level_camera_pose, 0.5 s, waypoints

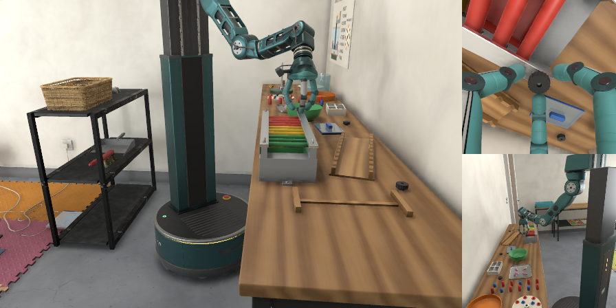R 230 239 1150, 0 100 0, 6 0 100, 37, tips 0 -27 153, 23 13 152, -23 13 152. Base. Camera 355, 0 33 94, 100 1 0
R558560538500600500506500600037t500500500i500500500m500500500 B500500500

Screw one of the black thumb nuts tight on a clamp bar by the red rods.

R558560538500600500505500600021t500511500i491495501m509495501
